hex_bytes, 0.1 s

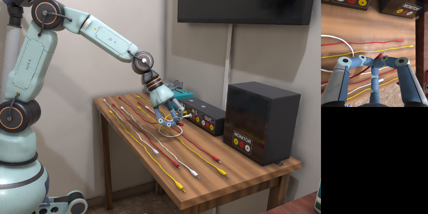R 62 359 895, 50 84 -21, -13 -16 -98, 1, tips 0 -10 133, 5 2 130, -8 6 134. Base. Camera 436, 0 31 95, 100 -1 0

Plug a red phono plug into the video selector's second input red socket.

83E7977B58E6858721FFF80080D7F47F27F97F380D7FA7F4800800800
